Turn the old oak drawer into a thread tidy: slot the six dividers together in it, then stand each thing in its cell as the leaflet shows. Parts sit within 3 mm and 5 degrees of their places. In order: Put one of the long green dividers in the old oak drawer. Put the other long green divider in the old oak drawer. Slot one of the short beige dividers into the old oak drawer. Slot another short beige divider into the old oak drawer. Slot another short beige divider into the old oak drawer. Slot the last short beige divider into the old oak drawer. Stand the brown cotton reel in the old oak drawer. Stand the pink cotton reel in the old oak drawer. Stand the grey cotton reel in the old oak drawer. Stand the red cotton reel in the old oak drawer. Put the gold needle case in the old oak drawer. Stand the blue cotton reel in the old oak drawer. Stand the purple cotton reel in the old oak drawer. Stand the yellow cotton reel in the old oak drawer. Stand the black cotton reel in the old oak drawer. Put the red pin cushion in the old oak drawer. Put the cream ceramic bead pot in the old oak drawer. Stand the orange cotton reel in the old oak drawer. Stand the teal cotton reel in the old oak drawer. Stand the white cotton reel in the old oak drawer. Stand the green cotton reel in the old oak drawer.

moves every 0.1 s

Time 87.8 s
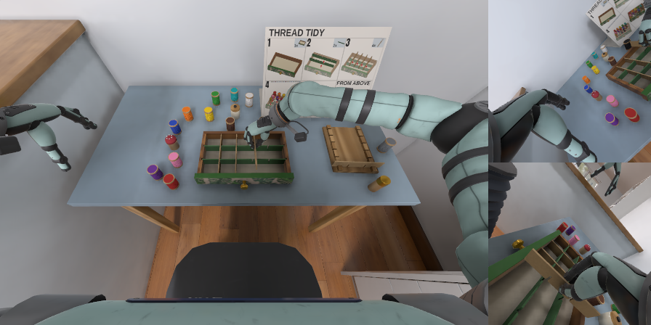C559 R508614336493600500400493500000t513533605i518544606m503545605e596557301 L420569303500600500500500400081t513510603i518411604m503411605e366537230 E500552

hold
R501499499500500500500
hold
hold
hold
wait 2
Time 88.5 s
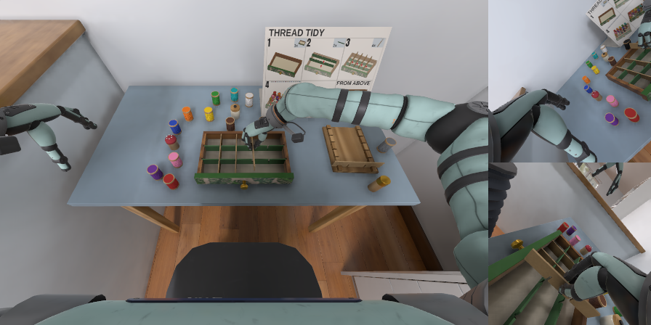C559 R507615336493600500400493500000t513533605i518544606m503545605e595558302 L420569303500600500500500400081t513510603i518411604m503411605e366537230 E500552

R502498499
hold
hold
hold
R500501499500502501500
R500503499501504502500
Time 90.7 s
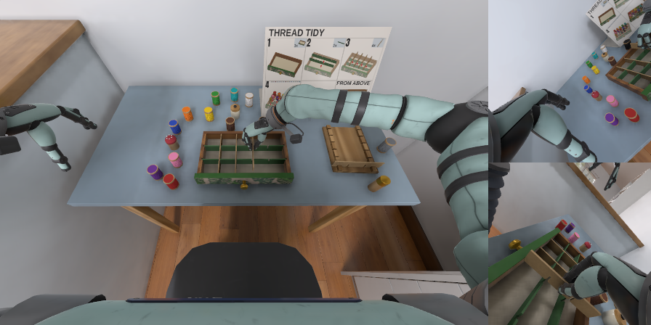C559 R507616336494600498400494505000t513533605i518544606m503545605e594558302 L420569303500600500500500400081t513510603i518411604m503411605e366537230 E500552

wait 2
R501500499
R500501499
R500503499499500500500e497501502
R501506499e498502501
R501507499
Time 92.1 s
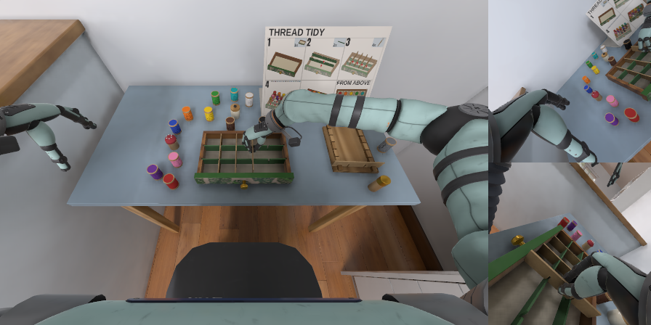C559 R507619336494600497400494505000t513533605i518544606m503545605e594559302 L420569303500600500500500400081t513510603i518411604m503411605e366537230 E500552

R500511499
R501512499500499500500
R501510499
R501505499
hold
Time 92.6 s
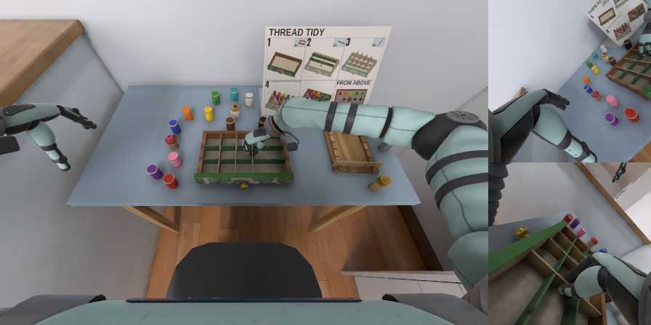C559 R507625336494600497400494504000t513533605i518544606m503545605e592563302 L420569303500600500500500400081t513510603i518411604m503411605e366537230 E500552

hold
hold
hold
Rt501505499i499497499m500499500
R501498499t499500500i500499500m500499500
Rt500499500i500501500m500501500
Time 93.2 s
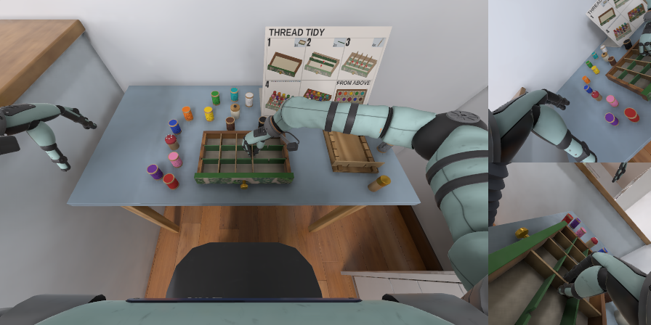C559 R507625336494600497400494504001t513532606i518545606m503545606e593563302 L420569303500600500500500400081t513510603i518411604m503411605e366537230 E500552

Rt500498500i500501500m500502500
Rt500498500i500504501m500503500
R501498499t500498500i500505500m500503500
R501491499t500494499i500513500m500507500
R501482499t500495499i500511500m500505500
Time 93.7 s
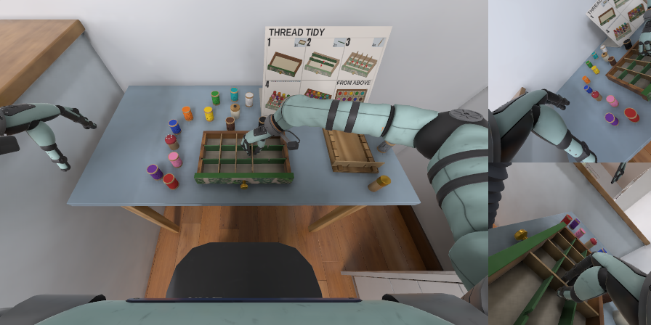C559 R507623336494600497400494504011t513527605i518551607m503551606e593562302 L420569303500600500500500400081t513510603i518411604m503411605e366537230 E500552

R503471498t500497499i500508499
R507465498500501500500i500500499
R516474498500507500500
R524486496500513500500e522481489
R530494495500516500500
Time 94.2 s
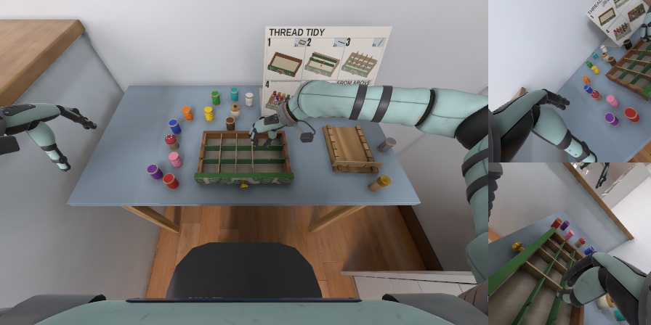C559 R515610335494600498402494518015t513526605i518553606m503553606e601552299 L420569303500600500500500400081t513510603i518411604m503411605e366537230 E500552

R534499495500518501500
R536501495500518500500
R536502495500518500500
R535502495501518500500
R535501495500518499500
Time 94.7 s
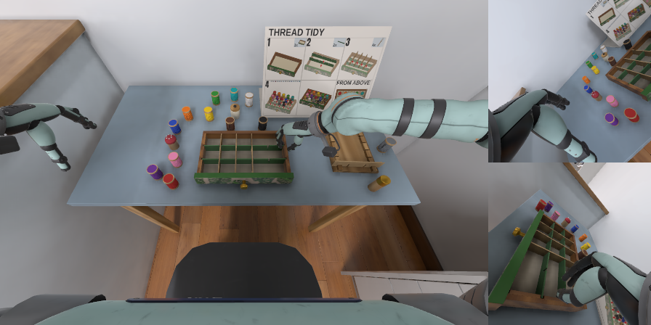C559 R535612333493600502414494551015t513526605i518553606m503553606e615546286 L420569303500600500500500400081t513510603i518411604m503411605e365537230 E500552

R536501494500518499500
R535502495500518500500
R535502495500518500500
R535502495500518500500
R535502495500518499500
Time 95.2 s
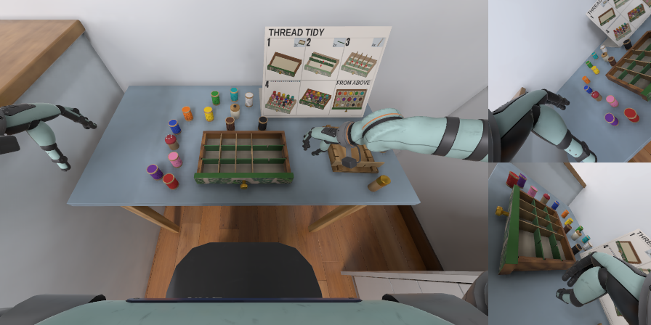C559 R554613331494600504437494577015t513526605i518553606m503553606e625543272 L420569303500600500500500400081t513510603i518411604m503411605e365537230 E500552

R535502495501518499500
R535501495501518500500
R535501495500518500500
R535502495500518499500
R535502495500518499500
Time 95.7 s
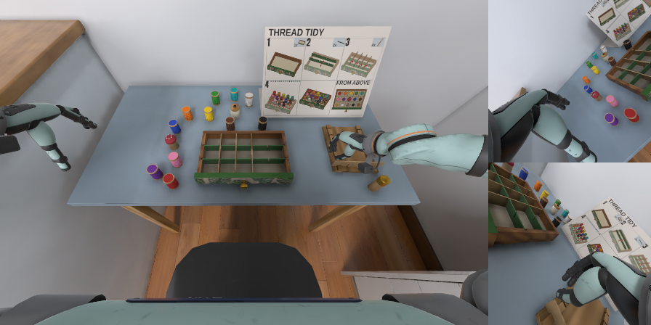C559 R574615329497600506467493594015t513526605i518553606m503553606e631540259 L420569304500600500500500400081t513510603i518411604m503411605e365537230 E500552

R535501495500518500500
R535501495501518500500
R533502495501517499500
R530502496500516499500
R524501497500513499500
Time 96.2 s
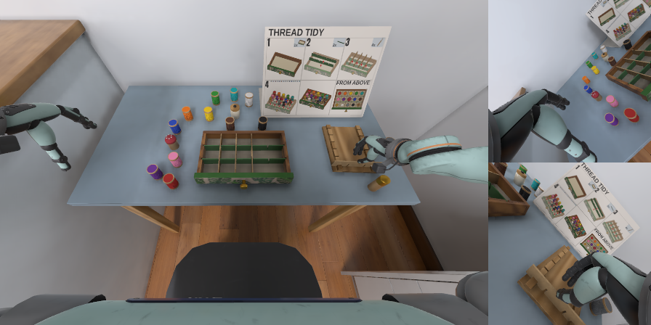C559 R592616327499600507499493600015t513526605i518553606m503553606e633536251 L420569304500600500500500400081t513510603i518411604m503411605e365537230 E500552

R516499497500508500500
R508499498500504500500
hold
hold
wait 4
R499498499
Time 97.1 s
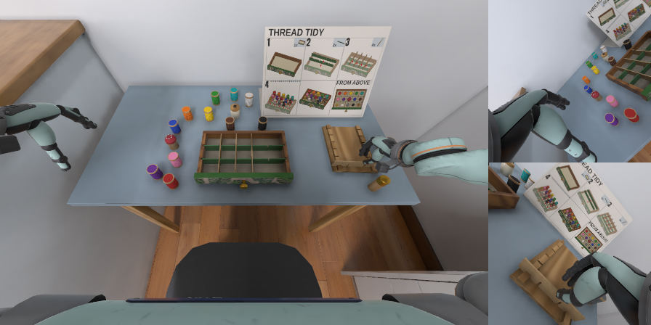C559 R595617326500600507504493600015t513526605i518553606m503553606e633536249 L420569304500600500500500400081t513510603i518411604m503411605e365537230 E500552

hold
R499499499
hold
hold
R500504500
R500509500500500499500
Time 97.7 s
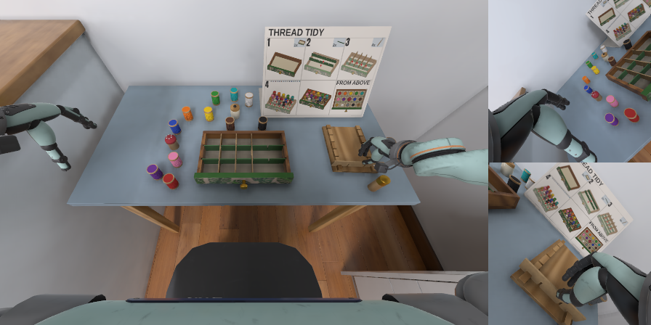C559 R595618326500600507504493600015t513526605i518553606m503553606e633536250 L420569304500600500500500400081t513510603i518411604m503411605e365537230 E500552

R500512499
R500513499
R500512499
R500509499
R499504499
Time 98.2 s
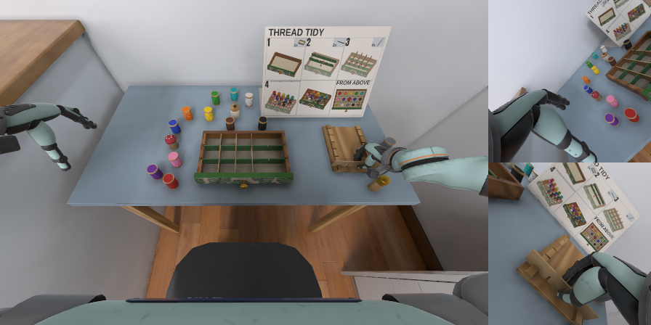C559 R595625326500600507504493600015t513526605i518553606m503553606e633541252 L420569304500600500500500400081t513510603i518411604m503411605e365537230 E500552

hold
hold
Rt500503500i500496500m501496500
Rt500505500i500494500m501494500
Rt500505500i500493500m500494500
Rt500505500i500493499m500493499
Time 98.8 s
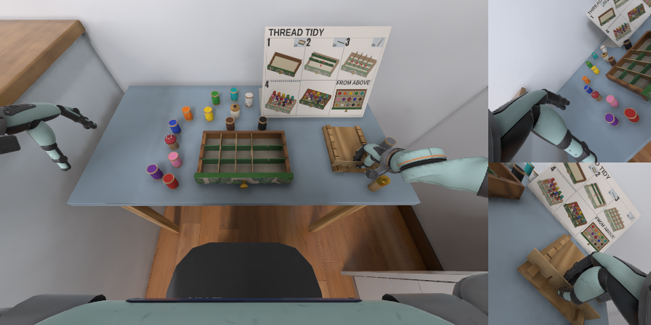C559 R594625326500600507504493600006t513529605i518548606m504548606e633542252 L420569304500600500500500400081t513510603i518411604m503411605e365537230 E500552

Rt500505500i500494499m500494499
Rt500505500
Rt500503498m500499499
R500499499t500507497i499496498m500498498
R500498499
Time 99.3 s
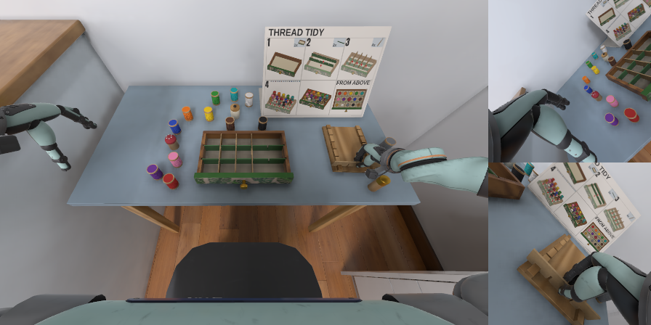C559 R594625326500600507504493600000t513532604i518544605m503544605e633542252 L420569304500600500500500400081t513510603i518411604m503411605e365537230 E500552

R500491499t501508498i499495498m500497499
R499482499
R495474500500499500500
R490470501500497500500
R484478501500491500500
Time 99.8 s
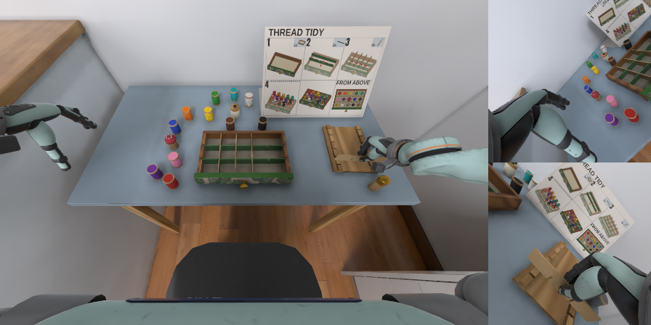C559 R592615327500600507502493600000t513532605i517544605m503544605e633536250 L420569304500600500500500400081t513510603i518411604m503411605e365537230 E500552

R479488502500485500500
R475495503500482500500e498500510
R473498503500481500500
R471498503500481500500
R471499503500482501500
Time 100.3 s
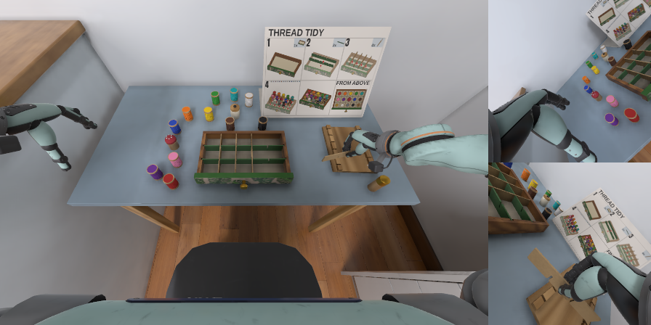C559 R578612329499600507469493595000t513532605i517544605m503544605e631537255 L420569304500600500500500400081t513510603i518411604m503411605e365537230 E500552

R471499503500482501500
R471498503500481500500
R471498503500481500500
R471499503500482500500
R471499503500482500500
